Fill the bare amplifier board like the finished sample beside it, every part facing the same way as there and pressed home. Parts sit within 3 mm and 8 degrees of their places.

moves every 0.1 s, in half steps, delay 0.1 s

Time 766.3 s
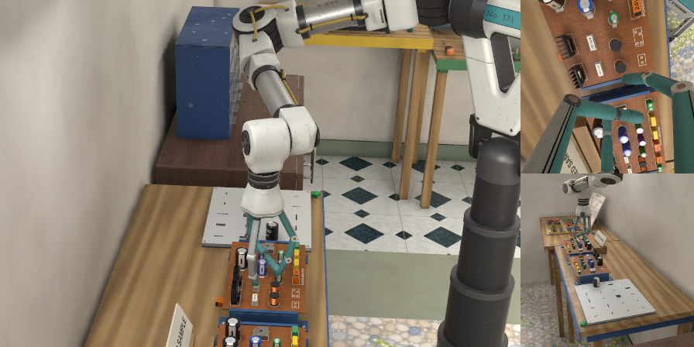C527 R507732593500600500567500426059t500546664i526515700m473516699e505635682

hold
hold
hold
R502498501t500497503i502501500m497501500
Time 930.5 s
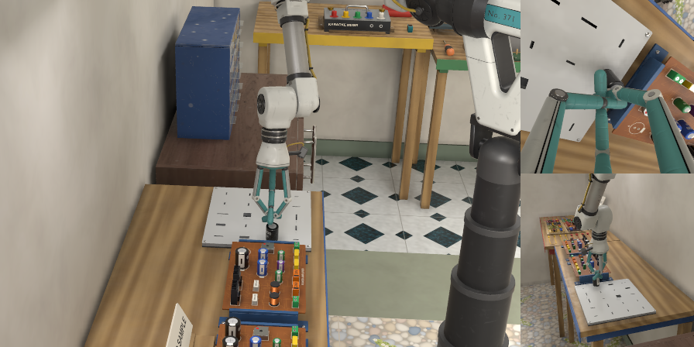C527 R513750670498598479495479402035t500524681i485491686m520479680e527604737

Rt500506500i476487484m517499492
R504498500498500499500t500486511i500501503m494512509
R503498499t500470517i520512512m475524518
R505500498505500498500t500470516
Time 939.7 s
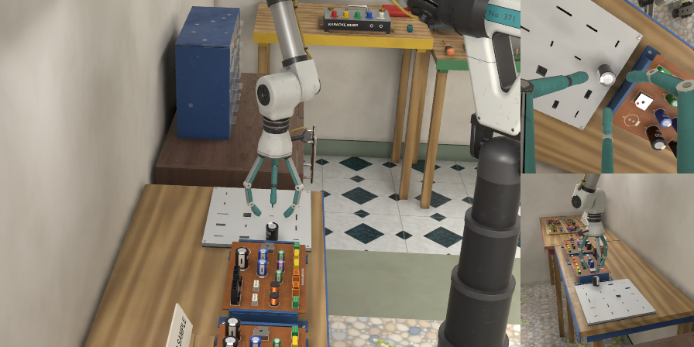C527 R514737668500600500495500400061t500463699i532519699m468519699e514584712

Re530554577
Re533558576
Re537564574
Re538566567
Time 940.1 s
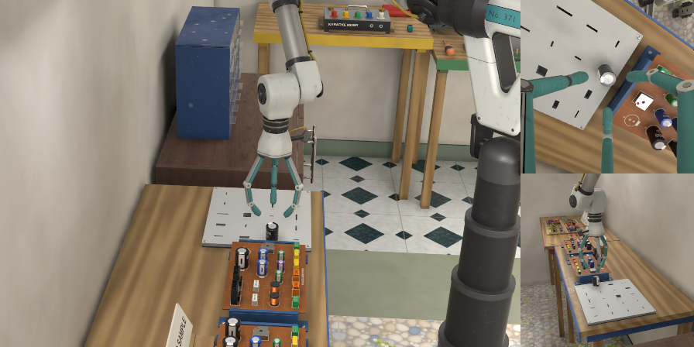C527 R514737668500600500495500400061t500463699i532519699m468519699e519592724

Re538562563
Re534558549
Re529548537
Re522534526
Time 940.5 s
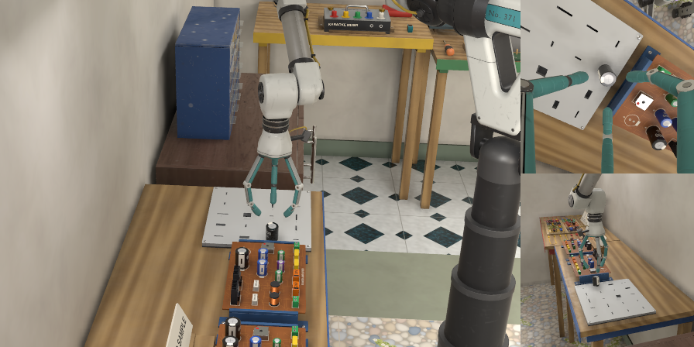C527 R514737668500600500495500400061t500463699i532519699m468519699e525603735

Re517524519
hold
hold
hold
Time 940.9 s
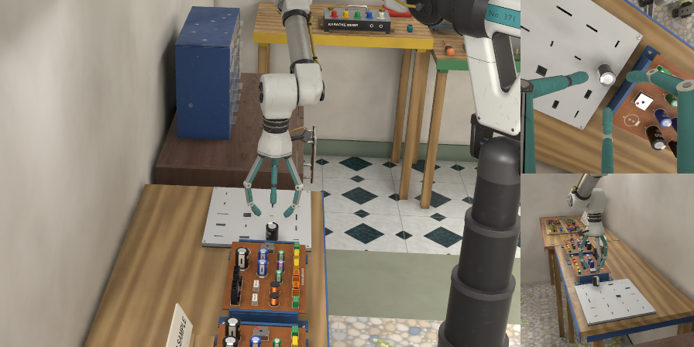C527 R514737668500600500495500400061t500463699i532519699m468519699e528609739

hold
hold
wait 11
Re526536524
hold
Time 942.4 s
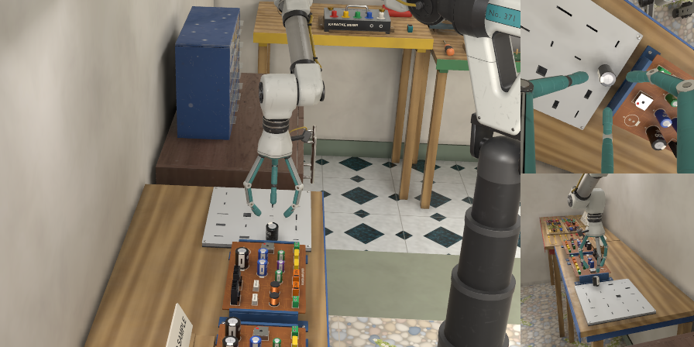C527 R514737668500600500495500400061t500463699i532519699m468519699e528609739

hold
hold
hold
hold
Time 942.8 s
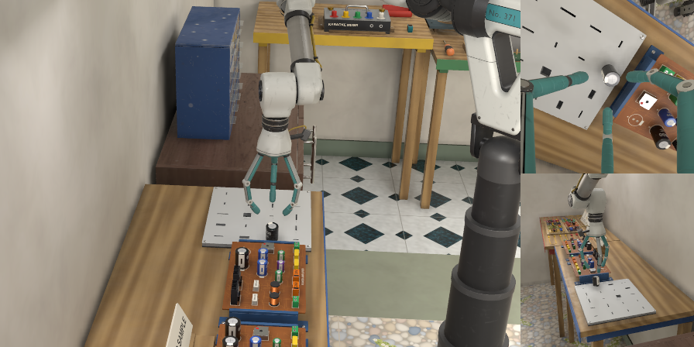C527 R513737670499600500494500400061t500463699i532519699m468519699e530610742

hold
hold
hold
hold
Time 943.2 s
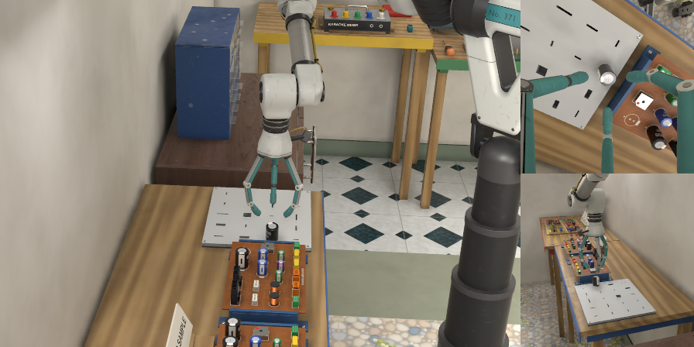C527 R514737668500600500495500400061t500463699i532519699m468519699e531614742

hold
R504506498507500499500
R504512493512500500500
R502520488519500499500
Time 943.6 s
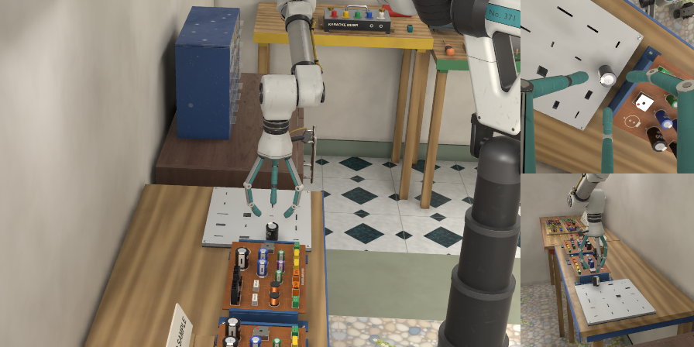C527 R514738668500600502495502400061t500463699i532519699m468519699e531614742

R501524487523500499500
R501526487526500499500
R502524488525500500500
R502516492518500501500
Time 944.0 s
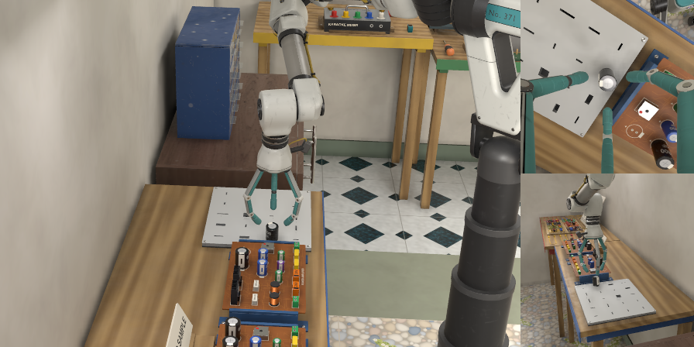C527 R514742667501599515495515401061t500463699i532519699m468519699e525621734

R503506495509500500500
R503500499
hold
hold
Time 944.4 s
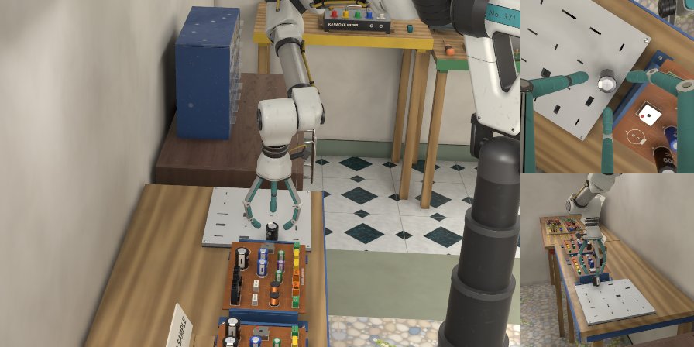C527 R514744666501598521495521402061t500463699i532519699m468519699e521626729

R502512504
R503526506
R503540511
R503546511
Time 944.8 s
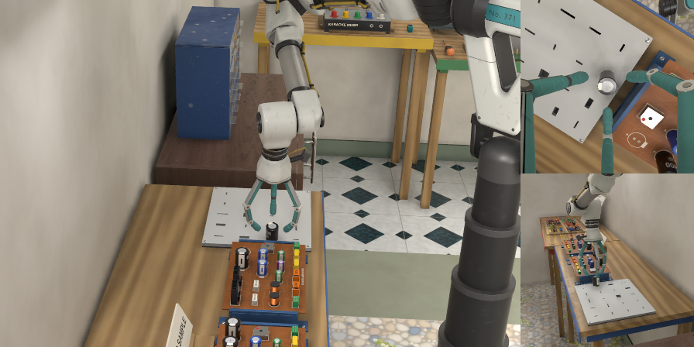C527 R514747667501598521495521402061t500463699i532519699m468519699e521626729

R502542508
R503532506500500500500
hold
R503506502
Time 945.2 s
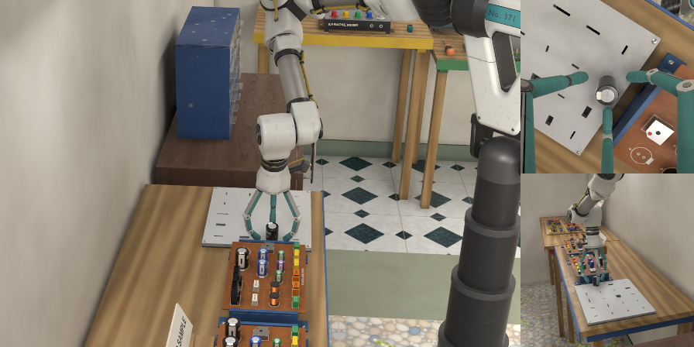C527 R514754668501598521495521402061t500463699i532519699m468519699e521629727

hold
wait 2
Rt500502500i498499500m502499500
R503496499t500505500i496498500m504497500
hold
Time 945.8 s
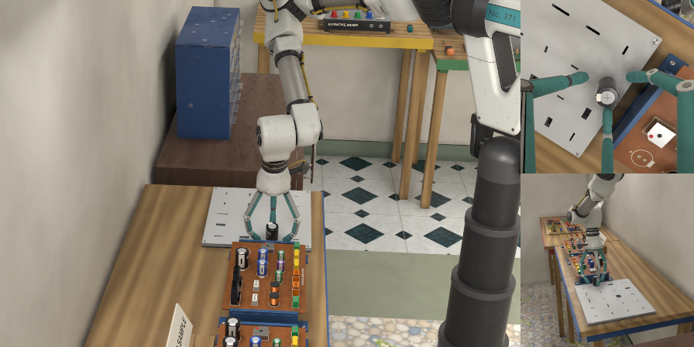C527 R514754669501598521495521402059t500464699i531518699m469518699e521629727

Rt500505500i496497500m504497500
Rt500505500i496497500m504498500
Rt500505500i496497500m504498500
Rt500505500i496498500m504498500
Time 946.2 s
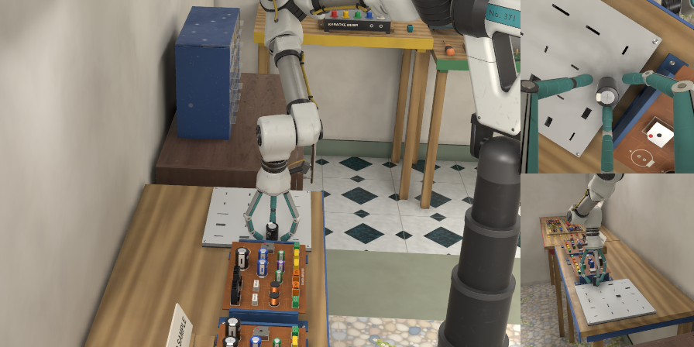C527 R514754669501598521495521402047t500471699i526515699m474515699e521629727

Rt500505500i496498500m504498500
Rt500505500i496498500m504498500
Rt500505500i496498500m504498500
Rt500505500i496498500m503498500
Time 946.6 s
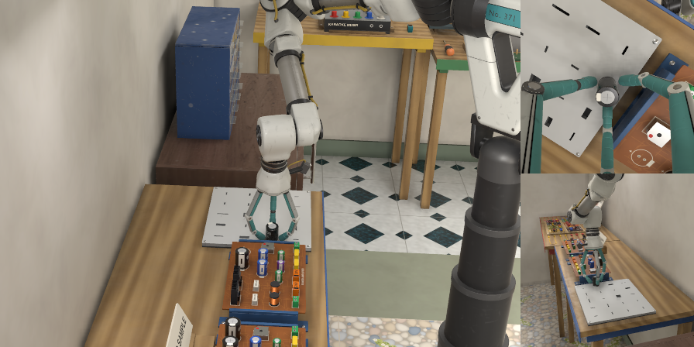C527 R514754669501598521495521402035t500478699i521512699m479512699e521629727

Rt500505500i496498500m503498500
Rt500505500i496498500m503498500
Rt500499500i496498500m503498500
Ri500500499m504498500
Rt500516495i482489493m517490494
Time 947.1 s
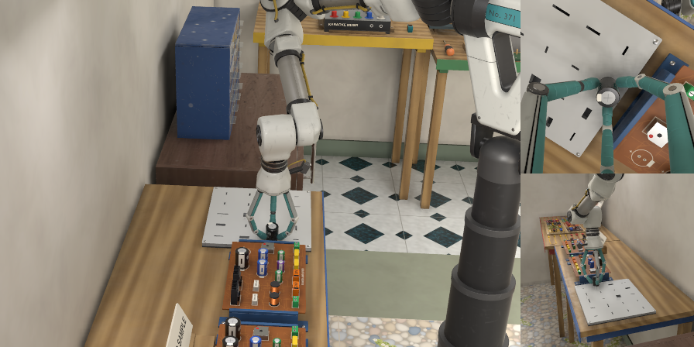C527 R514754669501598521495521402028t500480700i518510700m482510700e521629727

Rt500532487i463479481m536480482
Rt500534486i459477479m539478479
Rt500529488i463480482m535480482
R502490501493500501500t500532486i459477478m540477478
R502480508481500501500t500536484i454474474m544474474
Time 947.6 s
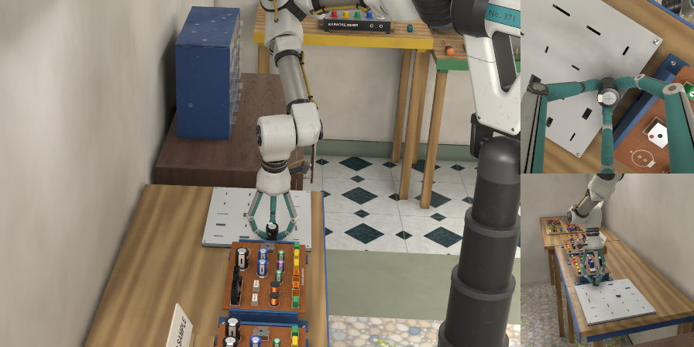C527 R514754669501598521495521402023t500484698i516509699m484509699e521629727

R503472515469500501500t500539482i450472470m549472470
R504470521464500503500i450471469
R503476523464500503500t500537482i450470469m548470470
R503484523464500503500
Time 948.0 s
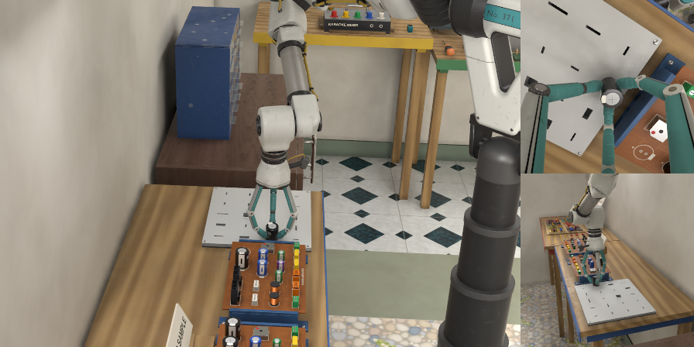C527 R514754670501600507495507400022t500488697i516512700m484512700e526623735

R504486518469500503500
R504486514
R502486504497500501500
R502484492518500501500
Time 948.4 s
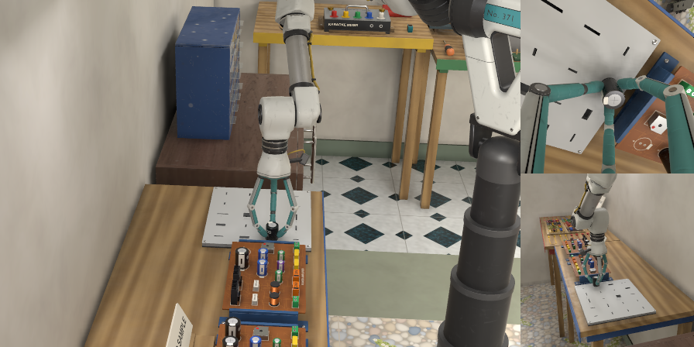C527 R514754671500599489495489401022t500489697i516513700m484513700e531616741

R501482482532500500500
R500482475542500499500
R501484470545500498500
R502486469545500498500
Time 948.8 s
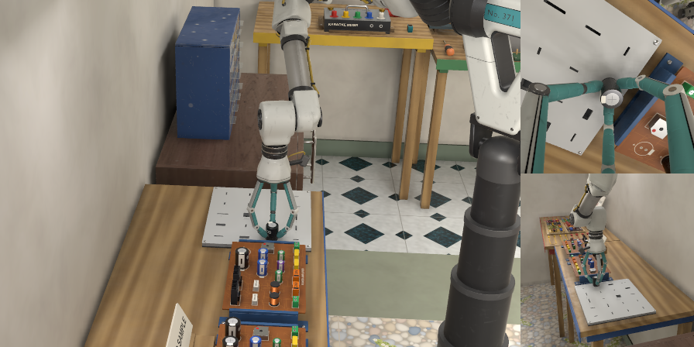C527 R514754670501600504495504400022t500487697i516512700m484512700e527622736

R502486471537500500500
R503484479i450471470m547471471
R503482490503500502500
R503480502483500502500
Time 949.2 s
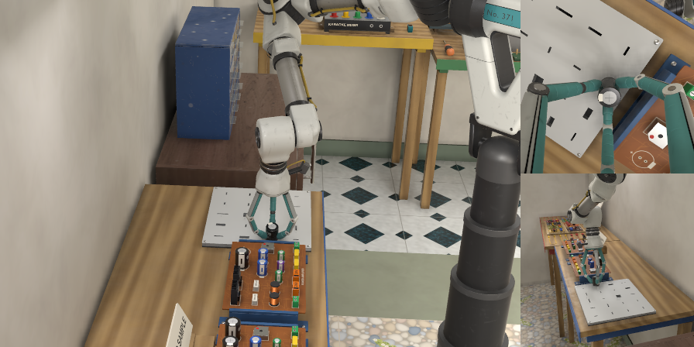C527 R514754669502597525495525403022t500485698i516509699m484510699e520631726

R503480511467500502500m548472470
R504482518460500502500
R504484521457500503500
R504488525455500502500
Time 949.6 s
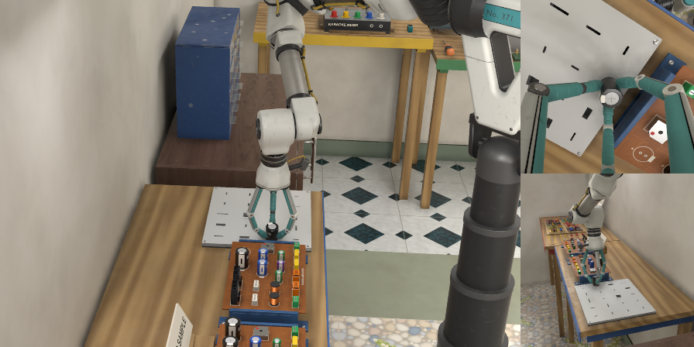C527 R514754669501599511495511401022t500487697i517511700m485511699e524625733

R503488523461500503500
R505490516i450469468
R504488505497500501500
R502486492519500499500
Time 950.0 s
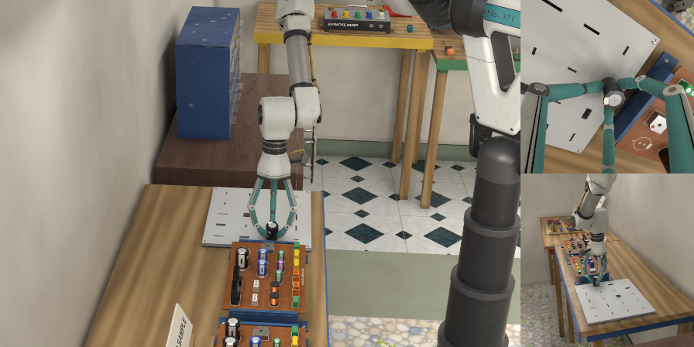C527 R514754671500599489495489401022t500488696i516512700m484512700e530617741

R501484482533500498500
R502484476540500498500
R502486471544500500500
R502486469544500500500
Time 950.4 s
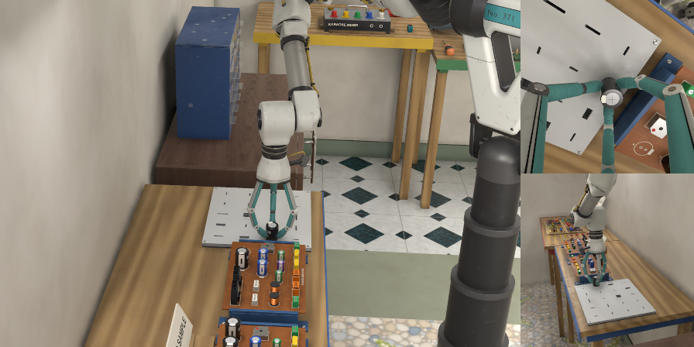C527 R514754670501600504495504400022t500487697i517511700m484511700e527622736

R502486471537500500500i450471469
R503486479523500499500
R504484489504500500500
R503482502483500502500
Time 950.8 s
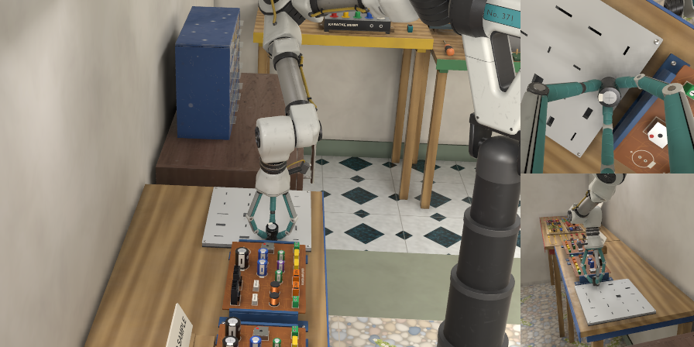C527 R514754669502597525495525403022t500485698i517509699m485509699e520632726

R505480512467500502500
R505482516459500504500
R504486521457500503500
R505488524455500502500
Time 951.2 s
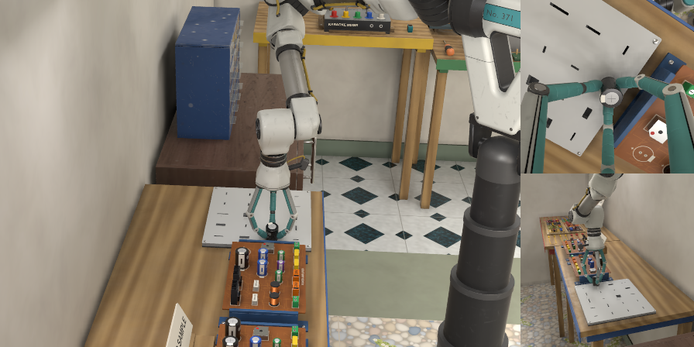C527 R514754669501599511495511401022t500487697i517510699m485511699e524625733

R504488521462500502500
R505490516476500502500
R504488505497500501500
R502486492519500499500
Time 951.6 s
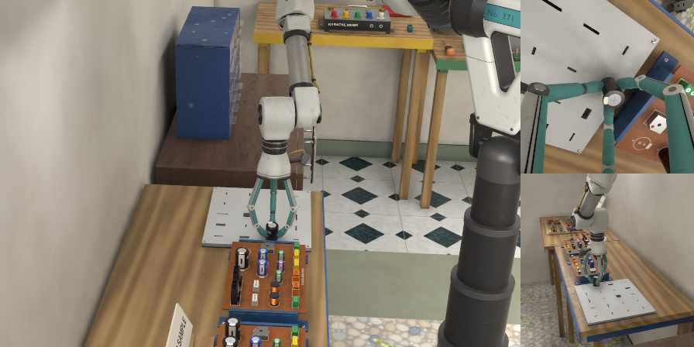C527 R514754671500599489495489401022t500488696i516512700m484512700e530617741

R503484483533500498500
R502484476540500498500
R502486471544500500500
R502486469544500500500
